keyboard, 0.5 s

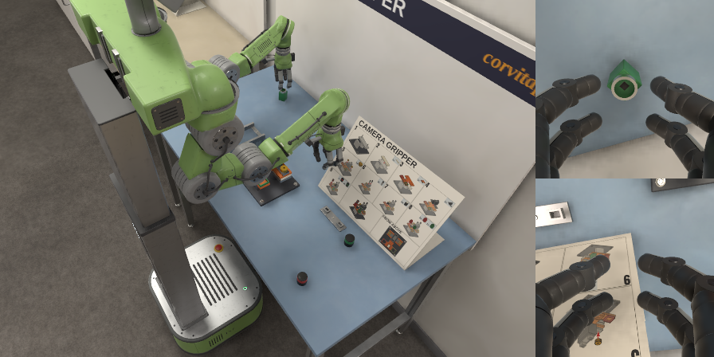R 187 1031 943, 0 100 0, -45 1 89, 22, tips 18 -19 147, 18 19 146, -18 19 146, -18 -19 146. L 52 1083 1448, 1 100 0, -19 0 98, 40, tips 19 28 146, 18 -28 147, -18 -28 146, -18 28 146. Base. Camera 1174, -1 77 64, 100 1 0

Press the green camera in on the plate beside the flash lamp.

L> a1 f14 s1 i2 q4 l7
